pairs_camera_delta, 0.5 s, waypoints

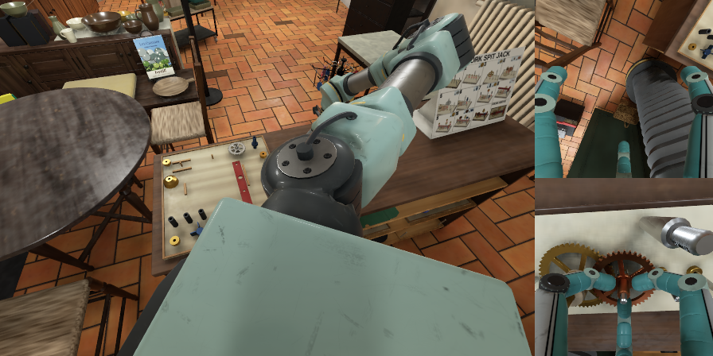R 202 -112 835, 0 60 80, 97 18 -13, 22, tips 0 -20 132, 16 10 132, -16 10 132. L -458 149 234, 0 60 80, 32 -76 57, 142, tips 0 82 147, 71 -41 147, -71 -41 147. Base. Head -71 53. Camera 652, 0 -60 -80

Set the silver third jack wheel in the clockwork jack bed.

R: position x=-1 y=-22 z=-29 grip=+2 thumb thumb_x=+0 thumb_y=-1 thumb_z=+0 index index_x=+1 index_y=+1 index_z=+0 middle middle_x=-1 middle_y=+1 middle_z=+0 | L: position x=+0 y=+0 z=+0 rotation rx=+0.1 ry=+0.0 rz=+0.0 | base forward=+0 left=+0 turn_left=+0.0
